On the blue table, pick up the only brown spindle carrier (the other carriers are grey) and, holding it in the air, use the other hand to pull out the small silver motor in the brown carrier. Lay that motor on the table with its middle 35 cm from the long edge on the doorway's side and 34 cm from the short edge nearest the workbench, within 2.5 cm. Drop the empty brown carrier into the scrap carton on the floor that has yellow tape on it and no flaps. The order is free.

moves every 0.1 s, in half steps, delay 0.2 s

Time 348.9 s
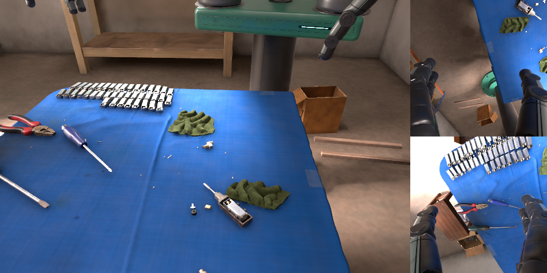C534 R416526426500600500588500452126t500425646i512574647m488574647e450434475 L559531346500600500412500548126t500575645i512426647m488426647e578447404

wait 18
R502500499 Lt500499500i500501500m500501500
R514504496500508496500t500506500i500494500m500494500 L494506499500506500500t500494500i500506500m500506500
R529508493500516488500t500512500i500489500m500489500 L486514497498512501500t500488500i500512500m500512500
R544512491499522484500t500511500i500489500m500489500 L479522497498520501500t500488500i500512500m500512500
R553516487499528479500t500510499i500490499m500490499 L475528497497524499500t500490500i500511500m500511500
R560518485499532477500t500507500i500489500m500489500 L471532495497528499500t500493500i500511500m500511500
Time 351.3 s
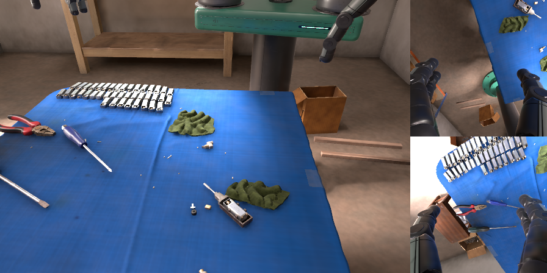C534 R420527425505600500584496446115t500434646i512565647m488565647e450435474 L557533345500600500415500553114t500566646i512435647m488435647e577448404

R561518487499532477500t500506500i500489500m500489500 L468534495497530502500t500495500i500511500m500511500
R562516486499532477500t500505500i500488500m500488500 L468532495497530502500t500495500i500511500m500511500
R561518487498532475500t500506499i500489498m500489498 L469532496497530502500t500494500i500511498m500511498
R561520487498532475500t500507500i500489494m500489494 L469532496496530500500t500493499i500511493m500511493
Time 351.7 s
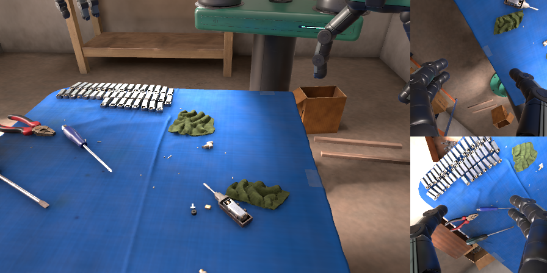C534 R433530422520598496568484429093t500443646i512553647m488553647e449437475 L551540344499600498428501569092t500557646i512448647m488448647e573453402

R562518486499532477500t500508500i500488488m500488488 L470532493496530500500t500492499i500512488m500512488
R562516486499532477500t500509499i500487486m500487486 L470532493497528502500t500491498i500512486m500512486
R561516487498532475500t500509495i500489489m500489489 L470532493497528502500t500491495i500511490m500511490
R559516488498532475500t500509492i500489495m500489495 L468532495497530502500t500491492i500511495m500511495
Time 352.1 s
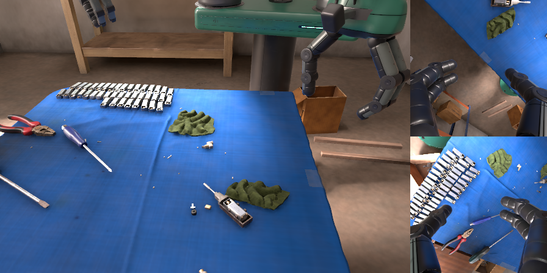C534 R446534419534594490546474415069t500451646i512537638m488537638e448440477 L545547343498600496444502583068t500549645i512463638m488463638e569458401

R561516487496532476500t500509488i500491498m500491498 L469534496498530501500t500490488i500510498m500510498
R561516487498532478500t500512488i500495500m500495500 L470536498497530499500t500488488i500511499m500511499
R562516489498532478500t500510492i500497500m500497500 L470534498496530500500t500490492i500505500m500505500
R562518489498532475500t500508496 L471532495497530502500t500493496i500505500m500505500
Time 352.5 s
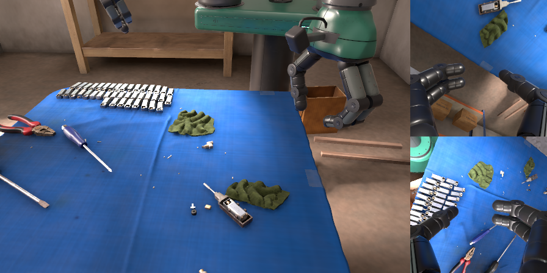C534 R460538416545587479520467408044t500463636i512524631m488524631e446444481 L538553342497600495463503593043t500536635i512476631m488476631e565464400

R559518488498532475500t500506499 L470532493497528502500t500495499i500503500m500503500
R559518488498532475500t500505500i500499500m500499500 L468534495497528502500t500495500i500503500m500503500
R553516487500530474500t500504500 L469534496497530502500t500493501
R547514488503526472500 L471534495497530502500
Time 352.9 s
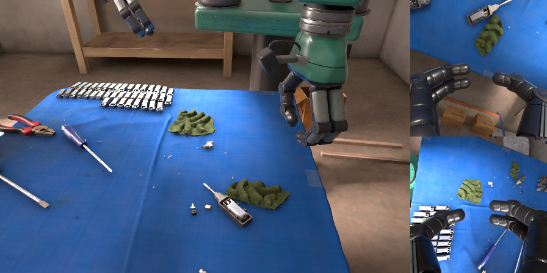C534 R473541413553578467493466406032t500474629i512523631m488523631e445449486 L532560341495600494483505598027t500527629i512482631m488482631e562470398

R539512487505522468500 L471532492496530500500t500495500
R527512487509516466500 L468530492496530500500t500499499i500501499m500501499
R518510488510512465500 L468532495497530502500t500495497i500505498m500505498
R514510489509510463500 L469536496497530502500t500499500i500501500m500501500
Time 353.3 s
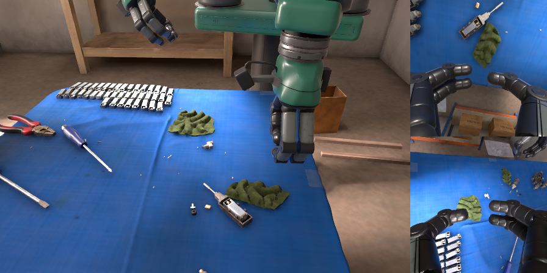C534 R482544410562567460470473409029t500476629i512522631m488522631e442458487 L526567340493600493505507600020t500520630i512483631m488483631e559478397

R511508488509510463500 L471534495497530502500t500495498i500504499m500504499
R515508490511508462500e485548476 L470530493497530502500t500500501i500498501m500498501
R512510490512508464500 L470532493497528502500t500500501
R511510488512508464500 L469536496498528501500i500497501m500497501
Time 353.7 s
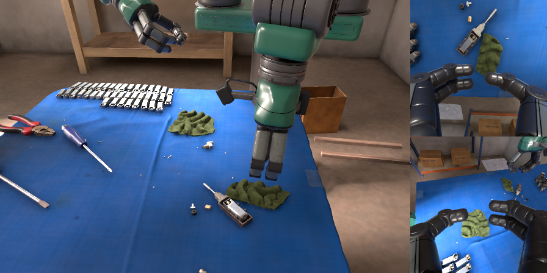C534 R486545408575553459458490410028t500477629i512522631m488522631e438469483 L519574338491599493527509596013t500517628i512486630m488486630e556487395

R511508488510508465500e488548474 L469534496497530502500
R515510490511508462500e488550474 L471534495497530502500
R514510489511508462500 L470532493497528502500
R514508489511508462500e493554478 L473528496497526502500
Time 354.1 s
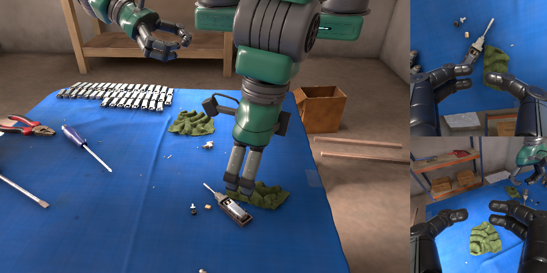C534 R488547405584535458453509412028t500477629i512522631m488522631e436479478 L512581338489599494546511588017t500518629i512484630m488484630e554499393

R514510489512508464500e493554478 L477528498498522501500e486554500
R512508490512508464500 L481520496498518501500e482542502
R514510489515506464500 L484518498497514499500e482532502
R513508487519504466500 Le492514503
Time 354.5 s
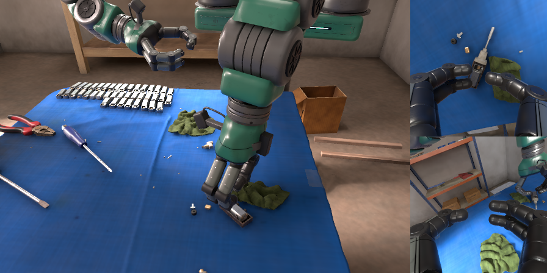C534 R491548403588516456453529417028t500477629i512522631m488522631e435490474 L507586337487599494561512578017t500518629i512484630m488484630e551511392

R510506486524502470500 Le498502501
R509506485529498474500 L499500498e500498500
R507504486532494479500 Le499498498
R506504484534492483500
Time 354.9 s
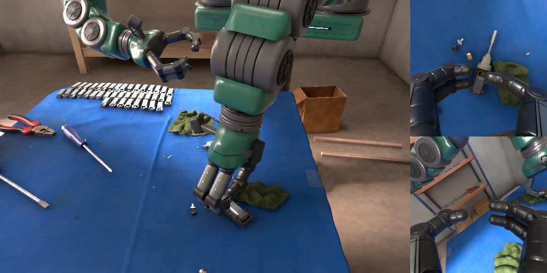C534 R494549401589503454459549423028t500477629i512522631m488522631e436497470 L506588336487599494564513575017t500518629i512484630m488484630e550513393

R506504487534490483500
R506504487534490483500
R505504485533490485500
R504504483533490485500
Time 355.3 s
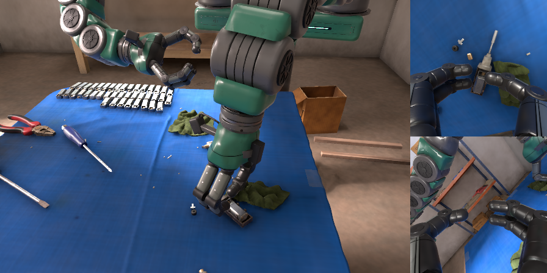C534 R495550398592501460471571436028t500477629i512522631m488522631e438499463 L506588336487599494564513575017t500518629i512484630m488484630e550513393

R506502487535490484500
R506502487534492483500
R506506487535490484500
R505506485535490484500
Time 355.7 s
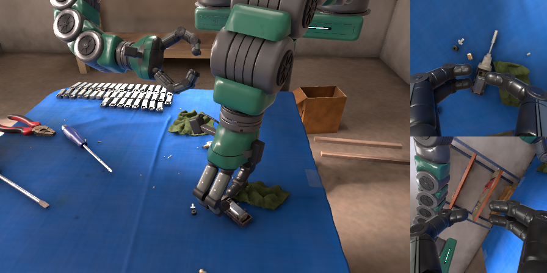C534 R496551395595500467484587454028t500477629i512522631m488522631e439502456 L506588336487599494564513575017t500518629i512484630m488484630e550513393

R505502485532490484500
R506504487531492485500
R504506488530492488500
R505502490524494489500e495518482
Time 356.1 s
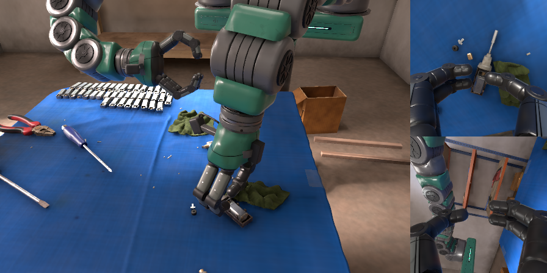C534 R497551392597496475499598479028t500477629i512522631m488522631e441508449 L506588336487599494564513575017t500518629i512484630m488484630e550513393

R503500493518496491500e492512488
R501500497510498493500e494506494
hold
R500500500500500500500
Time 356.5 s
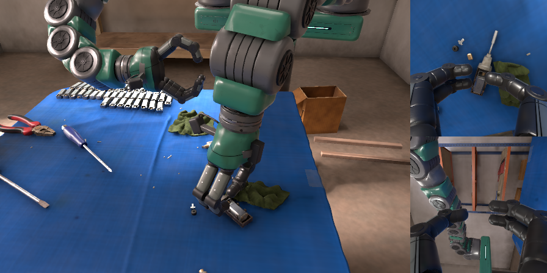C534 R498552390597493478506600495028t500477629i512522631m488522631e440511446 L506588336487599494564513575017t500518629i512484630m488484630e550513393

L500500500
R500500500
L508498497502502499500e494502499
L512498497503504498500e487508501
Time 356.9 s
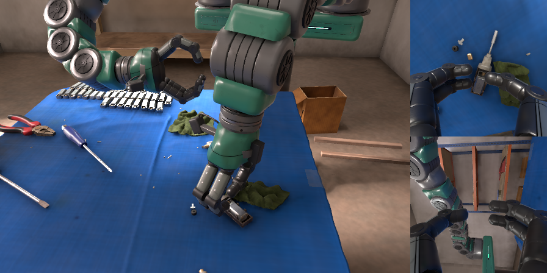C534 R498552390597493478507600496028t500477629i512522631m488522631e440511446 L506588336487599494564513575017t500518629i512484630m488484630e550513393

L512502500e486522504
R500500500 L508510502501502497500e492532505
L504516502501500497500e495510503
L501516502e496478500
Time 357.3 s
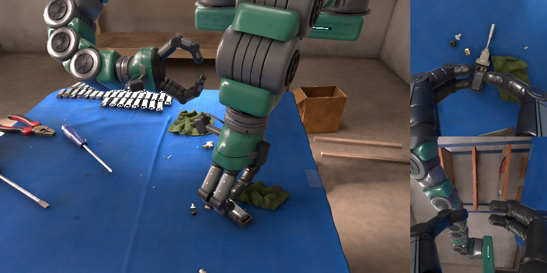C534 R498552390597493478507600496028t500477629i512522631m488522631e440511446 L508588336488599496566511574017t500518629i512484630m488484630e548517393

R500500500
hold
L500504500
R500500500
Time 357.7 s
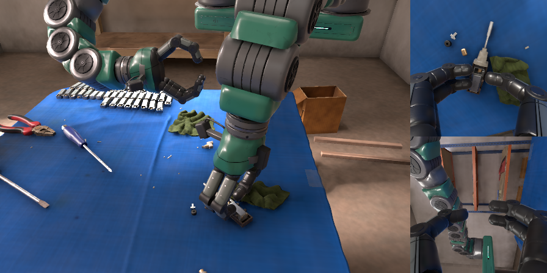C534 R498552390597493478507600496028t500477629i512522631m488522631e440511446 L508590336489599496566510575017t500518629i512484630m488484630e547514393

Lt500496500i500503500m500499501
Lt500494500i500505500
hold
Lt500501500i500505500
Li500505500m500499501
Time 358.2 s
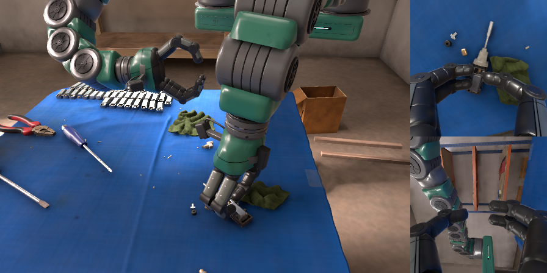C534 R498552390597493478507600496028t500477629i512522631m488522631e440511446 L508590336489599496566510575012t500514630i512487631m488483629e547514393

Li500505500
Li500505500
Li500501500
Lt500496498i500502498m500501500
Lt500495498i500502498m500502500
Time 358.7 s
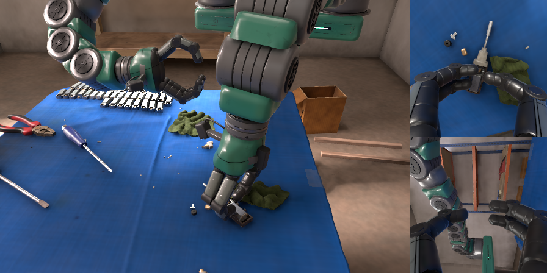C534 R498552390597493478507600496028t500477629i512522631m488522631e440511446 L508590336489599496566510575011t500516629i512492631m488483629e547514393

Lt500496499
hold
Lt500497498i500502499m500503500
Lt500496498m500504500
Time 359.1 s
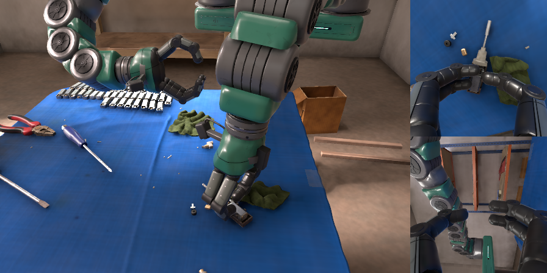C534 R498552390597493478507600496028t500477629i512522631m488522631e440511446 L508590336489599496566510575008t500514629i512494629m488483629e547514393

Li500502500
Lt500495498m500504500
Lt500495497i500502499m500505499
Lt500496498m500504499
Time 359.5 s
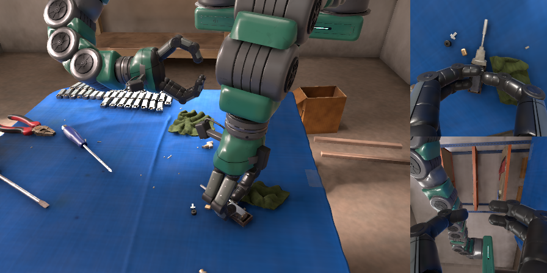C534 R498552390597493478507600496028t500477629i512522631m488522631e440511446 L508590336489599496566510574006t500513629i512496629m488484629e547514393

Lt500499499i500500499m500502500
Lt500501500i500498501m500499500
Lt500502500i500497501
Lt500503500i500496501m500497500
Lt500504500i500496500
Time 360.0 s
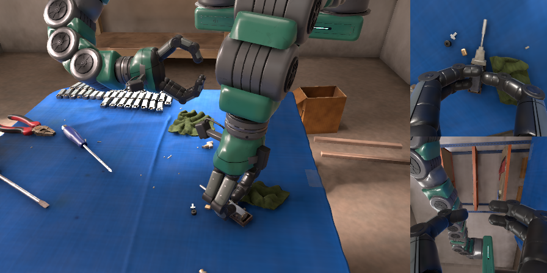C534 R498552390597493478507600496028t500477629i512522631m488522631e440511446 L508590336489599496566510574006t500513629i512496628m488484629e547514393

Lt500506500i500492500m500493501
Li500488501m500491502
Lm500490503
Li500492502m500491503
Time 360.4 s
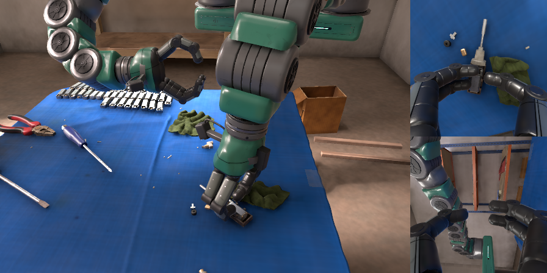C534 R498552390597493478507600496028t500477629i512522631m488522631e440511446 L508590336489599496566510575016t500518629i512490629m488481628e547514393

Lt500501501i500494502m500493503
Li500498501m500501501
Lm500505499
Lm500508499
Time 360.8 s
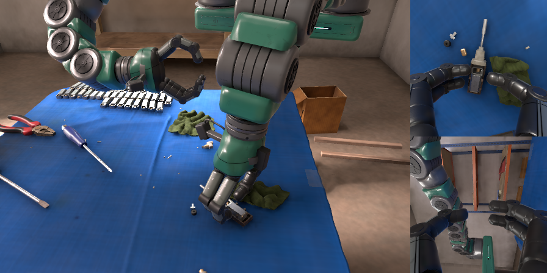C534 R498552390597493478507600496028t500477629i512522631m488522631e440511446 L508590336489599496566510575028t500520629i512480630m488471632e547515393

Lm500507499
hold
hold
L497484499499498498500
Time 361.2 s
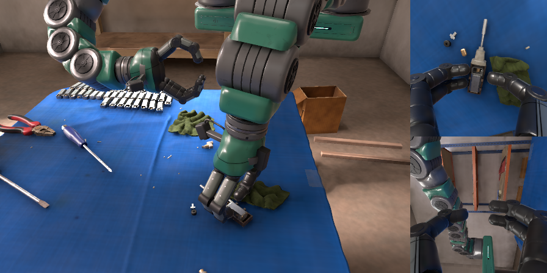C534 R498552390597493478507600496028t500477629i512522631m488522631e440511446 L508590336489599496566510575024t500521630i512480631m488479631e547515393

L497470499498494497500
L498472501495488492500
L499480503491480487500
L499482506489476486500
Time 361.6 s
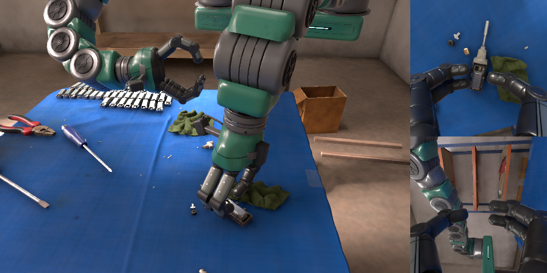C534 R498552390597493478507600496028t500477629i512522631m488522631e440511446 L508587336491599494564510576023t500521630i512480631m488480630e545511394

L499486506487474484500
L498484504489476486500
L496488505491480487500
L499492503492484488500
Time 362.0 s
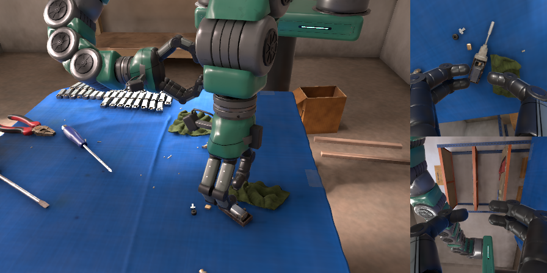C534 R498552390597493478507600496028t500477629i512522631m488522631e440511446 L508583336502599486551511585023t500521630i512480631m488480630e537503400

L497492502495488492500
L500494500497492495500
hold
hold
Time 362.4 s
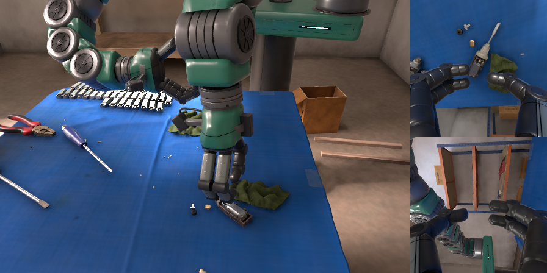C534 R498552390597493478507600496028t500477629i512522631m488522631e440511446 L508581337511598482542512590023t500521630i512480631m488480630e533506403

hold
hold
hold
Lt500490505i500509503m500504504
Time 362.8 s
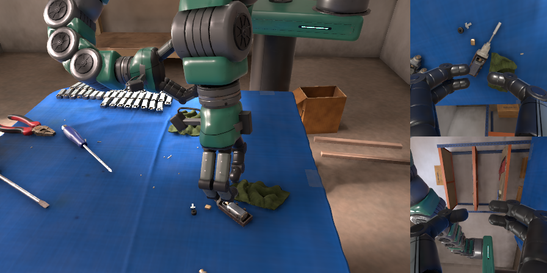C534 R498552390597493478507600496028t500477629i512522631m488522631e440511446 L508581337511598482542511590023t500521630i512480631m488480630e533507403

Lm500503504
Li500509503m500502504
Lt500497503i500507503m500498505
Li500503504m500496505
Lt500501503i500500504m500495505
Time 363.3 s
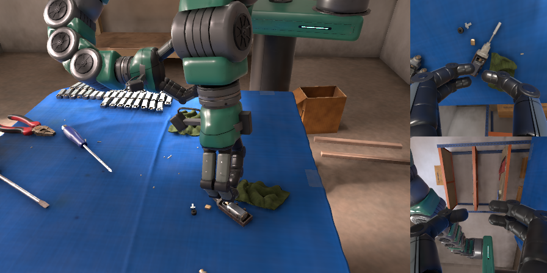C534 R498552390597493478507600496028t500477629i512522631m488522631e440511446 L508581337511598482542511590009t500511635i512489634m488482635e533507403

Li500497504m500495504
Lt500501502i500496505m500494504
Li500496505m500494504
Lt500501502i500496505m500494504
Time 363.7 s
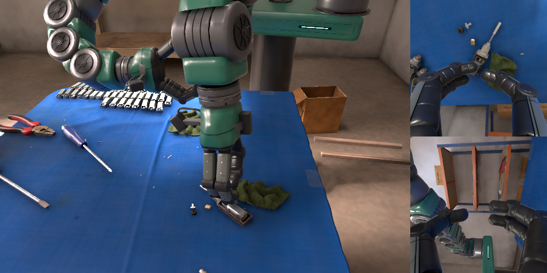C534 R498552390597493478507600496028t500477629i512522631m488522631e440511446 L508581337511598482542511590013t500512638i512489639m488476641e533507403

Lt500504503i500495504m500494503
Lt500508505i500495503m500496502
L499502498t500507505i500497502
L500510496495502503500m500499501
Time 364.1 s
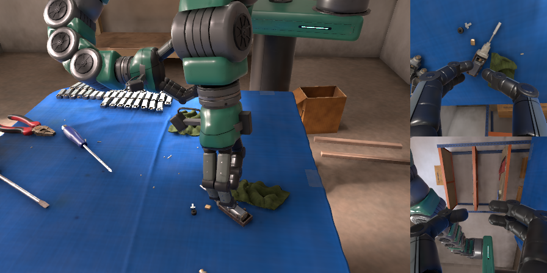C534 R498552390597493478507600496028t500477629i512522631m488522631e440511446 L508581337511598482542511590022t500515641i512483645m488469646e533507403

L499520498493502507500e496448519
L497520507494502509500e499450520
L498516508497502507500e500476512
R500500500 L502516503e502496503
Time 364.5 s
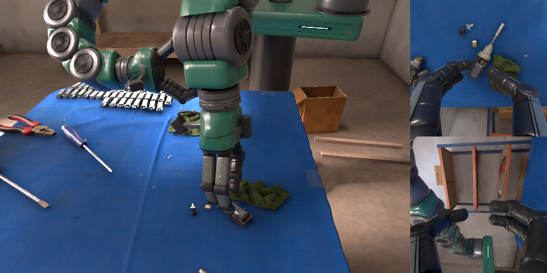C534 R498552390597493478507600496028t500477629i512522631m488522631e440511446 L508584337508597479542515589030t500521645i512481647m488467647e533501405

L500510500
L499506498
hold
hold
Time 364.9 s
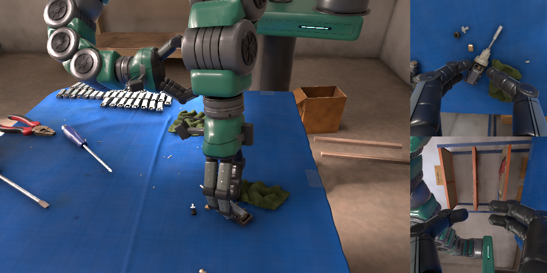C534 R498552390597493478507600496028t500477629i512522631m488522631e440511446 L508587337506597478543517589030t500521645i512481647m488467647e533501405

hold
L499498498502498496500
L498496497503496493500
L498496497505496492500e497556488
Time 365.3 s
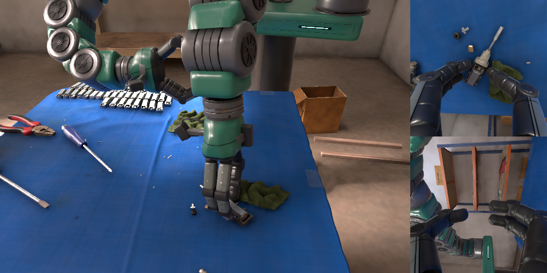C534 R498552390597493478507600496028t500477629i512522631m488522631e440511446 L508587337507597478543517589030t500521645i512481647m488467647e532503405

L499496498506496494500e508558483
L501500502e510542486
L500504504e504520495
hold
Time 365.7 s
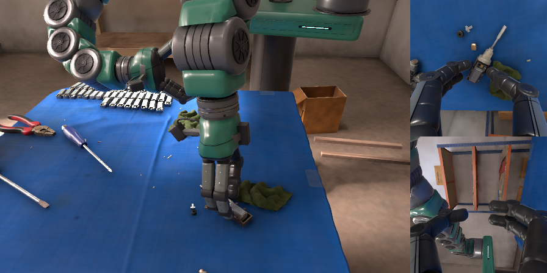C534 R498552390597493478507600496028t500477629i512522631m488522631e440511446 L507586337511598482541512590030t500521645i512481647m488467647e533513403

R500500500 L504502500
hold
R500500500
L498500501
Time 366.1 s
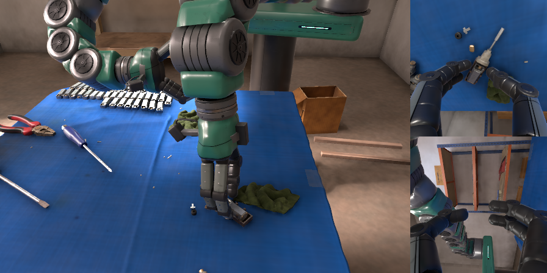C534 R498552390597493478507600496028t500477629i512522631m488522631e440511446 L507586337512598482541512591030t500521645i512481647m488467647e533514402

hold
Lt500491500i500509500
Lt500481497i500516496
Lt500483496i500517495
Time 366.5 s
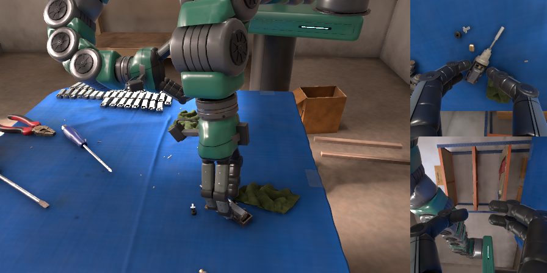C534 R498552390597493478507600496028t500477629i512522631m488522631e440511446 L507586337512598482541512591029t500521646i512481647m488467647e533514402

Li500513495
Lt500489495i500518491
Lt500485493i500519490
Lt500482492
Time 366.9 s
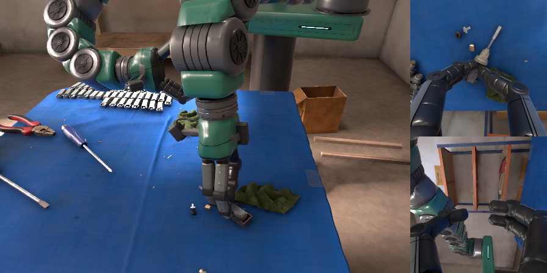C534 R498552390597493478507600496028t500477629i512522631m488522631e440511446 L507586337512598482541512591011t500507644i512490646m488467647e533514402

Lt500480490
Lt500478489
Lt500478487
hold
hold
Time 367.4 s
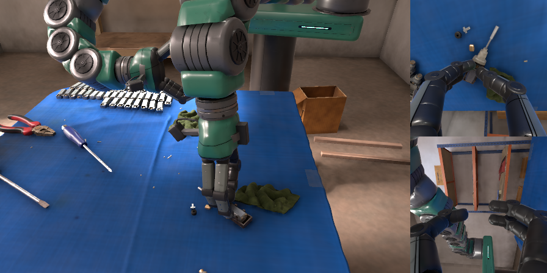C534 R498552390597493478507600496028t500477629i512522631m488522631e440511446 L507586337512598482541512591009t500503644i512486646m488467647e533514402

hold
hold
hold
hold
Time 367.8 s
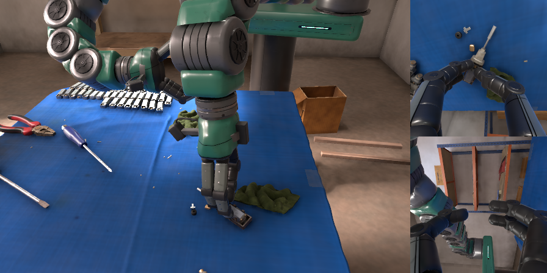C534 R498552390597493478507600496028t500477629i512522631m488522631e440511446 L507586337511598482541512591008t500501642i512484647m488467647e533514402

hold
hold
hold
Lt500519504i500505496m500491496
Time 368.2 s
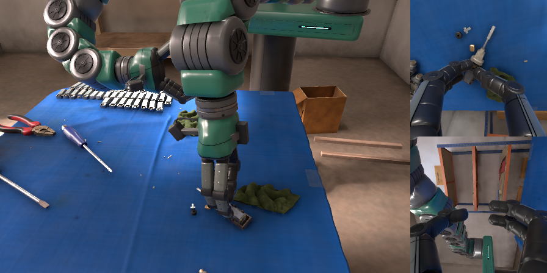C534 R498552390597493478507600496028t500477629i512522631m488522631e440511446 L507586337511598482541512591007t500500642i512483648m488467647e533514402

Lt500546504i500473499m500497489
Lm500502484
Lm500507488
Lm500509494
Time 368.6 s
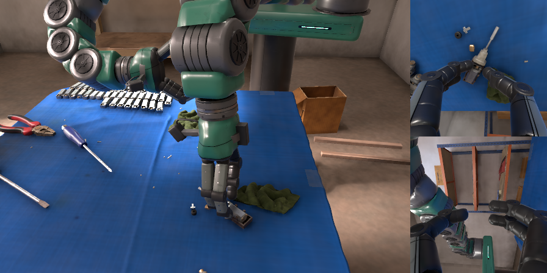C534 R498552390597493478507600496028t500477629i512522631m488522631e440511446 L507586337512598482541512591050t500534647i512468647m488466637e533514402

Lt500496498i500501499m500499502
Lt500480494i500514496m500505500
Lt500497494i500503494m500504499
Lt500499490i500505487m500500498
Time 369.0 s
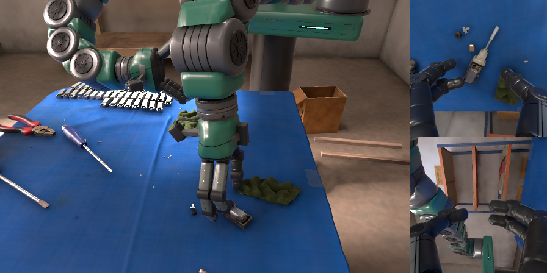C534 R498552390597493478507600496028t500477629i512522631m488522631e440511446 L507586337512598482541512591059t500541645i512459646m488471633e533514402

Lt500498488i500504487m500502499
Li500507490
Lt500494494i500508496
Lt500497498i500502499
